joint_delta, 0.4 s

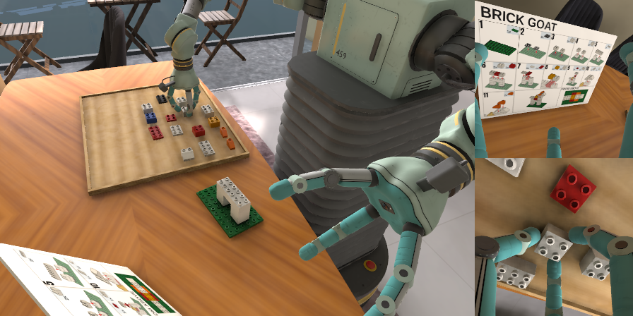R joints 99 63 -124 112 -117 75 -57, 418 -361 768, 0 0 -100, -9 -100 0, 37, tips 0 -26 147, 24 14 147, -23 14 146. L joints -37 98 38 130 -161 54 23, 539 398 1049, 92 -2 -39, 30 -57 76, 142, tips 0 82 147, 71 -41 147, -71 -41 147. Torso joints 287. Base. Camera 718 524 1345, -38 -66 -65, -88 47 4

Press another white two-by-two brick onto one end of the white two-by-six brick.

R500500500500500500500481t500505498i494496498m505497498 B500500500
